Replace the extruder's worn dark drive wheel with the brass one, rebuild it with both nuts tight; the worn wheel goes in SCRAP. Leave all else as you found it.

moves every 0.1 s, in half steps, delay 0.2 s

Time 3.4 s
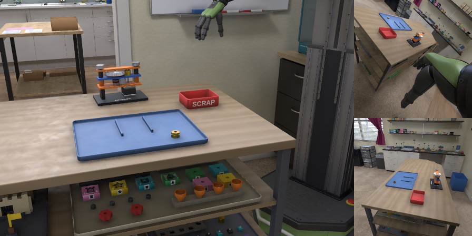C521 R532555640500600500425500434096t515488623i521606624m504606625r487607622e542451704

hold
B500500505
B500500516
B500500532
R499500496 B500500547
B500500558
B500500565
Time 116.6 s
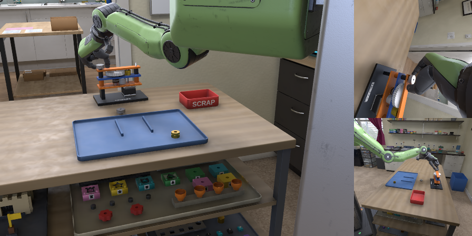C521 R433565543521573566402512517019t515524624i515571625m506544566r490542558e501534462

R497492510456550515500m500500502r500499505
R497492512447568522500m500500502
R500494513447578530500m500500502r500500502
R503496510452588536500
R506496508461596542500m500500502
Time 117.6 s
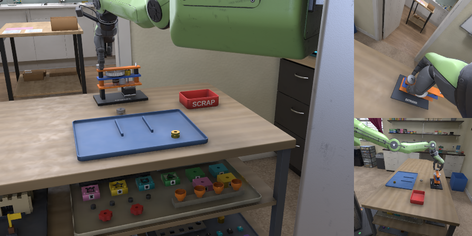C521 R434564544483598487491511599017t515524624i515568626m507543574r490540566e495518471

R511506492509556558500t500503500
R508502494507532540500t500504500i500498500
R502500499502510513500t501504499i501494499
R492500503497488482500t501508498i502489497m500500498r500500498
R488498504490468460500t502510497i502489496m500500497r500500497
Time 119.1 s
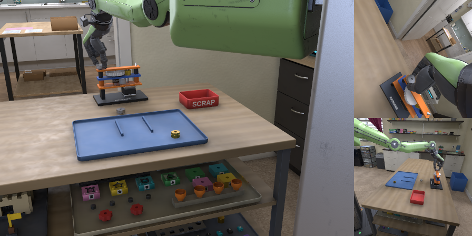C521 R433564545527594519420511559010t515529624i515564626m507544565r490541557e491516470

R501506482546440478500
R502506483542452486500t501508498i502488497
R503506488528470491500t501503499i501496499
R501504492508490497500t500499500i500501500m500499501r500499501
R499500498478520504500t500497500i500501500
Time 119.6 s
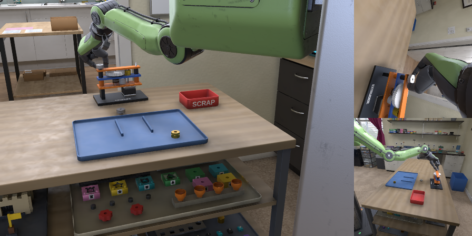C521 R433564544521575563403511520011t515530624i515565626m507545563r490542556e499532463

R496496505455548514500t500496500i500501499
R498494511447568522500t500495500i500502499
R501494514447580530500t500496500i500504499m500499505r500499504
R504494512452588536500t500497501m500500506r500499506
R506496508461594542500i500501500m499499507r500499506
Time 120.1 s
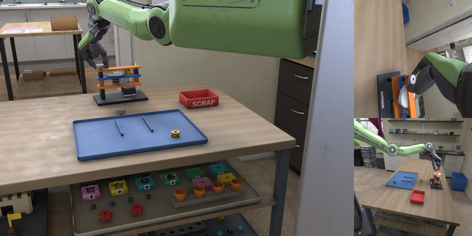C521 R433565544528592528415511551017t515525624i514569625m507544564r490541557e493522467

R508498507471600544500m499500506r500500505
R511500504479600548500t500505500i500497500
R511502502488596551500t500506500i500495500m500501503
R512504499496588555500t500506500
R511504494504574559500t500504500i500495500r500500501
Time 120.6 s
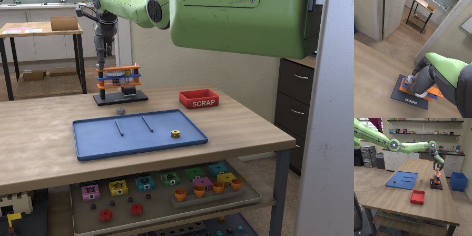C521 R434564544489598487483511598017t515525625i515571625m506543573r490540565e492514472

R510504493509556558500t501500499i500495500
R506504495507532540500t501503499i500499500
Rt501508498i501495499m500500499r500500499
R494498502497488482500t502513497i502490497m500500497r500500497
R491496504492468459500t502514497
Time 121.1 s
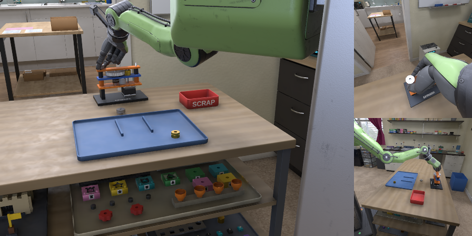C521 R435564544444583506529512595012t514527624i515565625m506543574r490540566e507535466

R488496507492450449500t502514496i502489496m500500497r500500497
R486496505496436448500t502515496m500500497r500500497
R487496502503424450500m500500497r500500497
R487498500508416454500i501489497m500500497r500500497
R488498497515410456500
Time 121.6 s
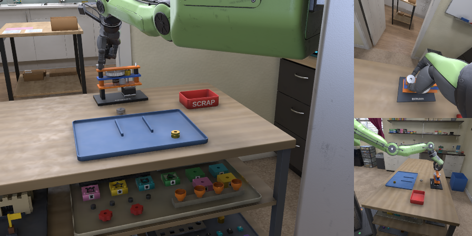C521 R434564544488598487485511598010t514529624i516565624m506544569r490540561e494516471

R490500493522410459500t503513496m500500497r500501497
R492502489531412462500
R493502488538416464500m500500497r500501498
R496504485543422468500
R498506484545430474500t501512497m500501498r500501499
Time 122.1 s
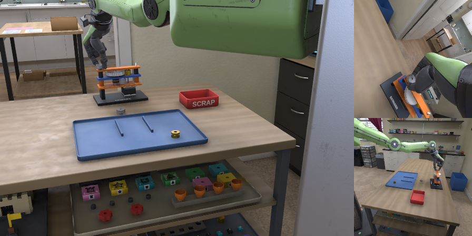C521 R434564544525596514424511565010t515530624i515565625m507544566r490541558e490512471

R500506483544442479500
R501506484542452486500t500509498i502490498
R502504489528470491500t501503499i501496499
R501502492512488496500t501500500i500501500m500499501r500499501
R501502494t501498500i500502500
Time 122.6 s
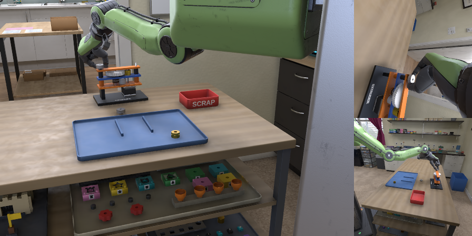C521 R433564544521573565402512518011t515530624i515567625m507545563r490542556e500534462

Rt500497500i500503500
Rt500497500i500503500
Rt500496500m500500501
Rt500496500m500500505r500499504
Rm500500506r500499506
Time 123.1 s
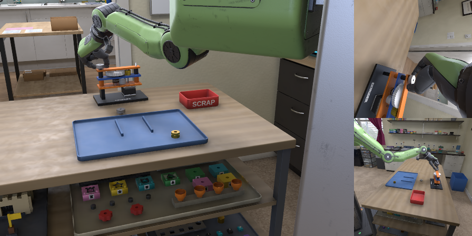C521 R433564543520573566402512517016t515526624i515570625m507544564r490541557e501534462

Rm500500506r500499506
R503502500t500499500m500500502r500500505
Rm500500502
R500500500m500500502
hold
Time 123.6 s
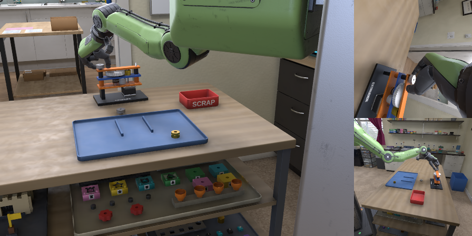C521 R434565543521573566402512517020t515523624i515571625m507543571r490540565e501535462

Rm500500502
R498498501488512504500
R498494507464536509500
R496490511449558518500
R497492512445574526500
R501496512450584533500
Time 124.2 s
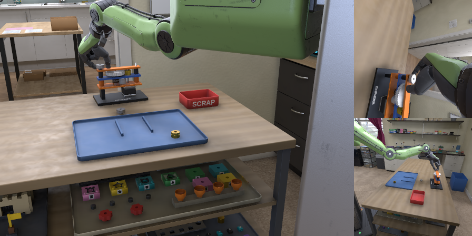C521 R433564544528587541409511539020t515523624i515571625m507543573r490540566e495525466

R504494512457592540500
R507498510465598544500
R510498507475600546500m500500501
R511502502484598549500t500504500i500495500
R512504499492594553500
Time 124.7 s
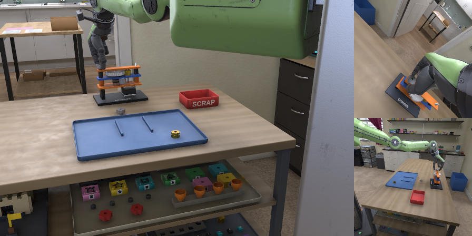C521 R434564544501599488466512593020t515523624i515571625m507543574r490540566e491512472

R512504496500582557500t500504500i500495500
R512504493508566561500t500504500i500495500
R510502493508544551500t500502500i500498500
R504502495505520526500t500506498i501494498m500501498r500500499
R496500501499498498500t501511497i502489496m500500497r500500497
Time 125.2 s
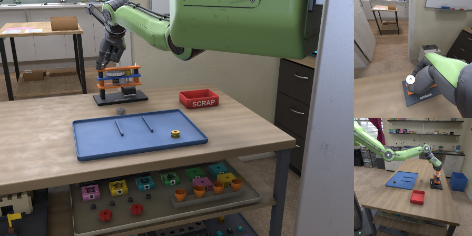C521 R435564544450586503525511596013t515527624i515566626m507543574r490540566e504531467

R491498504493478470500t501508498i502492498m500500497
R489496506492458453500t501504499i501497499m500500497r500500497
R486496505493442448500t501506499i500496499m500500497r500500497
R487496502499430448500t501507498i500494498m500500497
R487498500506420451500t501509498i501492498m500500497r500500497
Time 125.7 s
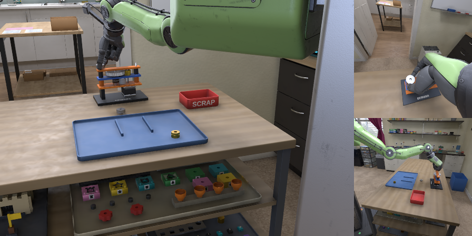C521 R434564544472595491505511599012t515527624i516564625m507544570r490540562e498523470

R490498497511412454500t501509498m500500497r500501497
R491498494518410457500t501510498i502490498m500500497
R491500492527410460500i502488497m500500497r500501498
R493502488534412462500t500510497r500501498
R496504485539418466500t500512497i502485496m500501498
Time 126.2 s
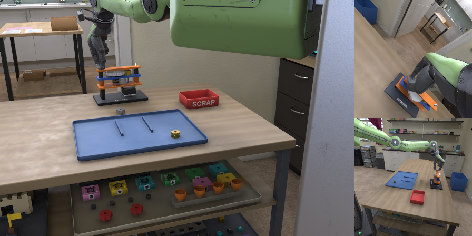C521 R433564544517599498441512580011t516529624i515565625m507544566r490541558e490509472

R499506486544428472500r499501499
R501506484546436478500
R504506485547446482500
R504506489536462488500t500506499i501493498
R502504493518480494500t501500500i500499500r501500500
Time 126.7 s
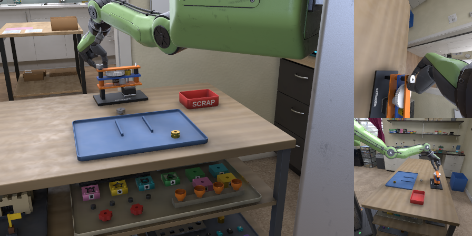C521 R433564544525581553405511529011t516529624i515565625m507545563r489542556e496527465

R502500499493506500500t500498500i500501500
R499498506464536509500t500497500i500502500
R498494511449560518500t500496500i500502500
R500494513445574526500t500496500i500502500
R502494513450584533500
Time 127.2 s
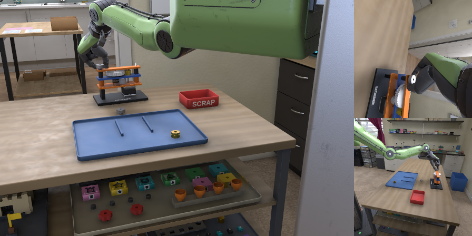C521 R433564543528587541408511539015t516526624i515569626m507545563r490542556e494525466

R506494511457592540500i500502500m500499502r500499502
R507498510465598544500t500499500m500499506r500499505
R510500507475600546500t500499500r500499505
R511500504484598549500t500504501i501493500m499500509r500499508
R512502499492594553500
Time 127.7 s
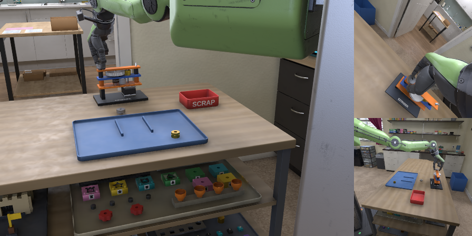C521 R434564544506599490457512590019t516524624i514571626m507543567r490541559e490510472

R512502493500582557500i500493499
R512506493507566562500t500502499i500497499
R508504494508544551500t501507498i501493498m500500499r500500499
R504502495506520528500t501513497i502489497m500500497r500500497
R496500501499498498500t501515496i502486496
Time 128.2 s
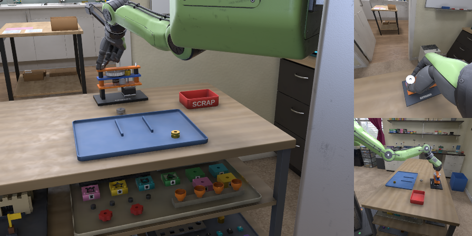C521 R435564544450586503525511596013t515526625i515565625m506543574r490540566e504531467

R491496504493478470500m500500497r500500497
R489496506492460453500t503514496i502487496m500500497r500500497
R486496505493442448500m500500497
R485496504498428447500i502487496m500500497r500500497
R486498501506418451500
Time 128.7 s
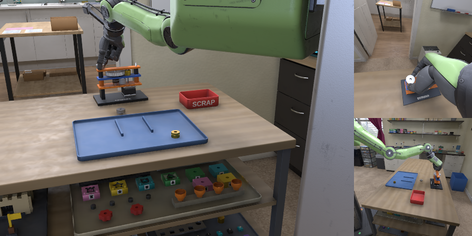C521 R435564544466594494511511599010t514528624i516563625m506544570r490541561e501527468

R488498497512412453500m500500497r500501497
R487500492519408456500
R489502488526408458500m500500497r500501498
R491502484533412460500
R494504482539418466500m500501498r499501499
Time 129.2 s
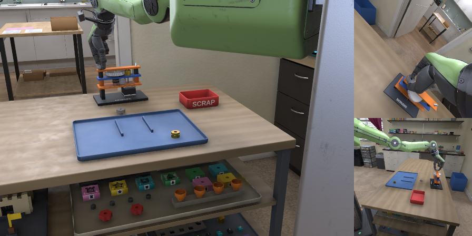C521 R434564545520598503435510575010t516529624i515564625m506544565r490542557e490512471

R497506482544424469500
R498506481546434475500
R501506482546444481500
R501506484535460486500t500506499i501492498
R502504489520480493500t501500500i500499500
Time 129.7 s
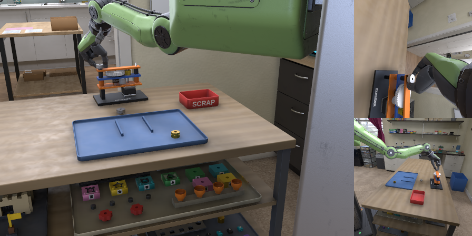C521 R433564544525581553405511529010t516530624i515565625m506545563r489543556e496527465

R500504493508492497500t500498500i500501500
R500502493t500497500i500501500
Rt500496500i500502499
Rt500495500i500503499m500500502r500499502
Ri501503499m500500506r500499505
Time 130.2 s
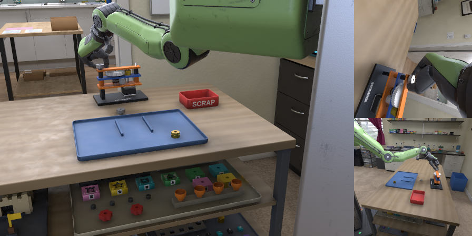C521 R433564543520572566402512517015t516527624i514569626m506545563r489543556e501535462

Rt500497500r501498506
R498498504487512502500i500501500m500500506r501499506
R496496508464536509500m500499505r500499505
R497492512449560518500m500499504
R498494514445574526500m500500503
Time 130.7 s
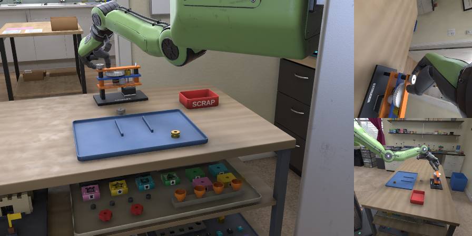C521 R433564543525581553405512528020t516523624i515572625m506544571r490540564e497529464

R502494513450584533500
R504494509457592540500m500500501
R506498508465598544500
R510500507475600546500
R511500504484598549500t499503500i500493500
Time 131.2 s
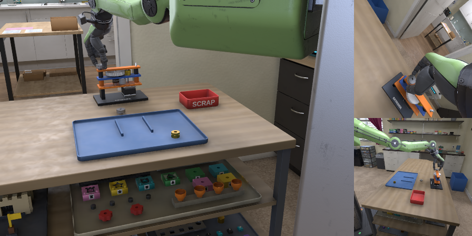C521 R433564544511599493450512586020t516523624i515572625m506543574r490540566e490510472

R512502499492592553500i500491500
R514504495500582557500i500496500
R512506493508566561500t500503500i500496500
R510504493508544551500
R504502495504520529500t501500500i500498500
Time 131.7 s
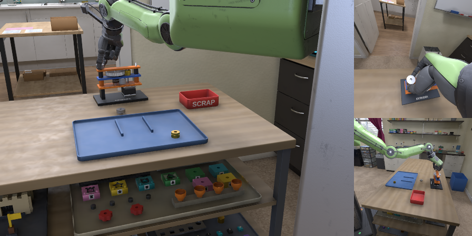C521 R434564544459591497517511598014t515525624i515566625m506543574r490540566e500526469

R496500501499498498500t501505499i501494498m500500498r500500499
R491498504492478469500t501508498i502491497m500500497r500500497
R488496504491458452500t501507498i501494498m500500497
R486494505493442448500t501508498i501494498m500500497r500500497
R487496502500430450500t501509498i501492498m500500497r500500497
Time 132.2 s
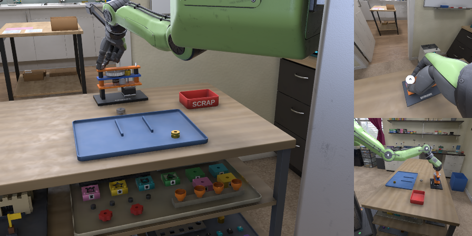C521 R435564544462592495515511598012t515527624i516563625m507544571r490540563e501527469

R487498500506418451500t501510498i501491498m500500497
R488498497511412454500t502511497i502489497m500500497r500501497
R488498494518410457500m500500497r500501497
R490500490527410460500t501512497i502486496m500500497
R492502486534412462500m500500497r500501498
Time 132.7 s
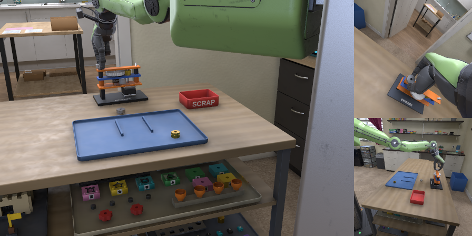C521 R434564545508599491455512588011t515528623i515564625m507544567r490541559e491511472

R495504484539418466500
R497504482544426472500i502486496m500501498r500501498
R500506483546436478500
R502506483546446481500
R504506485536460488500t500505499i501493498
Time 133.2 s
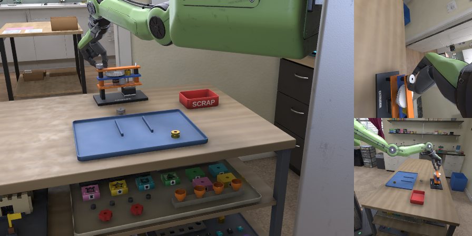C521 R433564544528586542408511538010t515529623i515565625m507544563r490542556e493522467

R502504489518480494500t500499500i500499500m500499501r500500501
R501502494493506500500t500498500i500501500
R498498501466536511500t500497500i500501500
R497496510449560518500t500496500i500502499
R500494513446574525500
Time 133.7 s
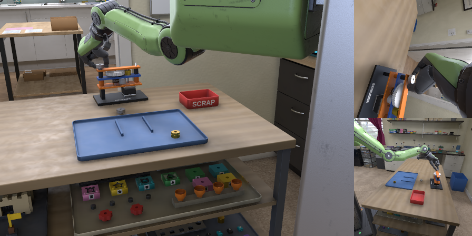C521 R433564543525581553405511528014t515528623i514568626m507544564r490542557e497529464

R502494513450584533500
R506496511457592540500t500498500i500502500m500500504r500499503
R508498507465598544500t500498501m500500506r500499505
R509500506475600546500m500500506r500499505
R511500504484598549500t500503501i500496501m499500507r500499507
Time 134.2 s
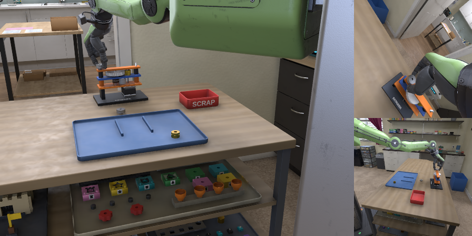C521 R433564544511599493450512586018t514524624i515571625m507543567r490541559e490510472

R512504499492592553500t501505500
R512504496500582557500t501505500i501495500
R512504493507566562500
R510502493508544551500t501504499i501494498m500500499r500500499
R505502496506520528500t501509497i501490497m500500497r500500497
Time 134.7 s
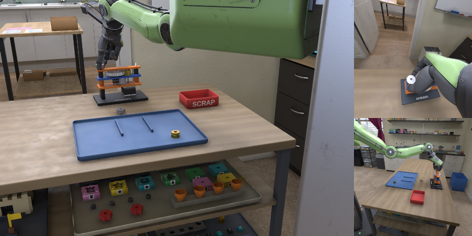C521 R434564544454589500522511597014t515526625i516566626m506543574r490540566e504530467

R496500501499498498500t501512497i501488497
R491498504492478469500m500500497r500500497
R488496507491460452500m500500497r500500497
R486496505493442448500t502514496i502489497m500500497
R487498502499428448500m500500497r500500497
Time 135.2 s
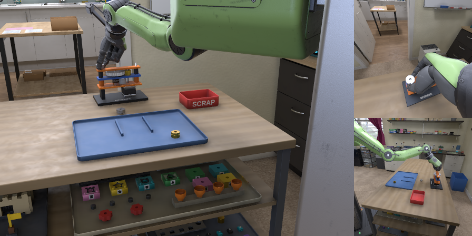C521 R435564544461592496516511598011t514527624i515563625m506543570r490540562e501527469

R486498501504418452500m500500497r500501497
R488498497511412454500m500500497
R488500491518408457500m500500497r500501497
R489502488527410460500
R492502486534412462500t502512497i502487496m500501498r500501498
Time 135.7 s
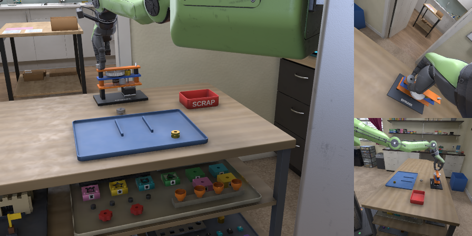C521 R434564545513599494448512584010t515529624i515564625m506543565r490542558e490509472

R495504484539418466500
R497506482543426470500
R500506483545436476500
R502506483544446482500
R504506485536460488500t500505499i501493498
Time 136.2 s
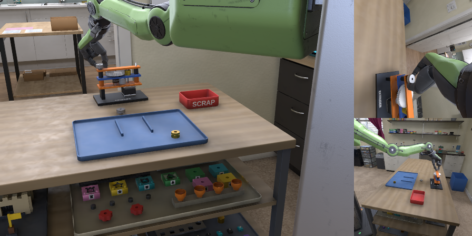C521 R433564544528586542408511538010t515530624i515565625m506544563r490542556e494522467

R502504489520480493500t500499500i500499500
R501504492506494498500t500498500i500501500
R500502493t500497500i500501500
Rt500496500i500502500
Rt500496500i500502500
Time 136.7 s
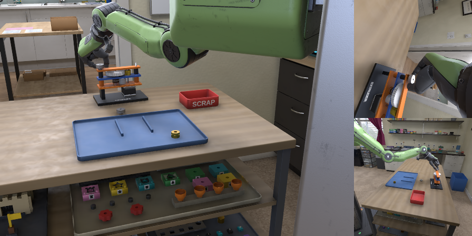C521 R433564543521572566402512517013t515528624i515568626m506544563r490542556e501534462

Ri500502499
hold
R500498503488512504500t500499500m500499504r500499504
R498496507464536509500t500499500i500501500m500499507r500499505
R497492512449558518500m500500506r500499505
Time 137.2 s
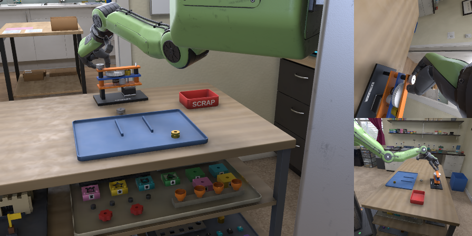C521 R434565543521574564402512518018t515524624i515570625m506544563r490542556e501534462

R498492514445574526500m500500502r500499504
R502494513450584533500t500499501m500500502r500499504
R506496511457592540500m500499503
R508498507465598544500r500500503
R509498506475600546500m500500502
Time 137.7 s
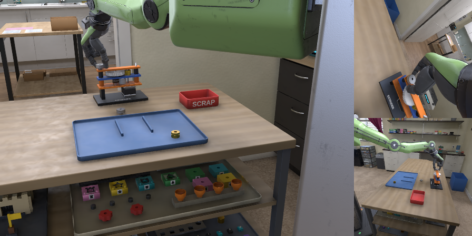C521 R433564544523597508429512569020t515523624i515571625m506543570r490540564e490514470

R510500503484598549500t500506500i500496501m500501502
R512504499492594553500m500501502
R512504496500582557500t500506500i500495500
R512504493508566561500t500501499
R510504493508544551500t501505499i501494499m500500499r500500499
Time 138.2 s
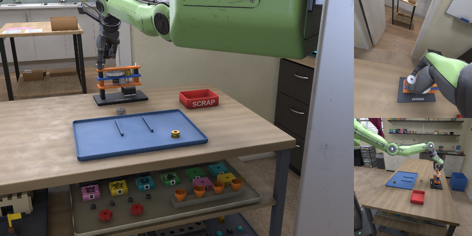C521 R434564544471595491506511599015t515527625i515569626m506543574r490541566e496520470

R503502498506520528500t502510497i502490497m500500497r500500497
R497500502499498498500t502512497i502489497
R491498504493478470500t502510498i501493498m500500497r500500497
R488494507491458452500t502511497i501493498m500500497r500500497
R486496505493442448500t502513497i501492498m500500497
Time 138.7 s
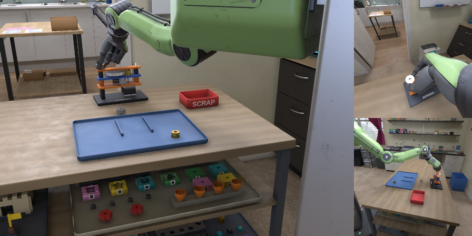C521 R435564544452588501523511597011t515528624i516564625m506543571r490541563e504531467

R485496504499430448500t502514496i501490497m500500497r500500497
R487496502506418451500m500500497r500501497
R486498498512410453500m500500497
R488500494518408457500m500500497r500501497
R490500490524410459500
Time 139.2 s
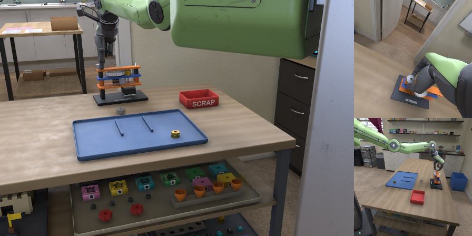C521 R434564545503599490462511592010t515529624i515564625m507544566r490541558e491511472

R492502486534412462500m500501498r500501498
R494504485539420466500
R497504482543426470500
R500506483545436476500
R502506483545446484500
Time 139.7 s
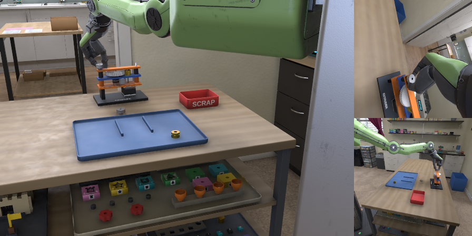C521 R433564544529591531413511548010t515530624i515565625m507544563r490543556e492518469

R502506486536462488500t501505499i501493499
R502504489518480494500t500499500i500499500
R499500496494506502500t500498500i500501500
R497498502466536511500t500497500i500501499
R497494510449560518500t500496500i500502499
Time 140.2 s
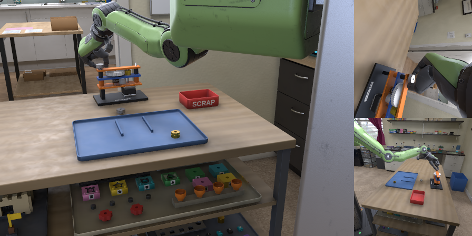C521 R433564543521573565402512518012t515529624i515568626m507545563r490543556e501534462

R500494513444574525500i500502500
R502494513450584533500t500497500m500500501r500500501
R506496511457592540500t500497500m500499505r500499505
R508498507465598544500m500500506r500497506
R509498506475600546500t500498501i500501500m500500506r500498507
